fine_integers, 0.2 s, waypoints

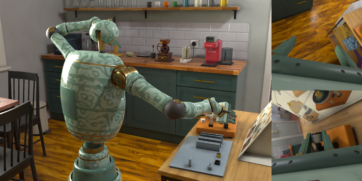R 582 -540 103, 84 -12 -52, -53 -28 -80, 28. L 410 319 442, 66 -16 -73, -24 -97 0, 110. Base. Camera -807 -1450 724, 59 76 -28, 79 -62 -1
58174,-53998,10285,-18575,14814,-11455,2836,41020,31947,44154,28292,-3446,11092,11000,0,0,0

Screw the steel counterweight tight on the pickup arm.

58197,-54031,10115,-20746,15336,-11068,2207,41040,31984,44133,28294,-3444,11092,11000,-7,-2,-1
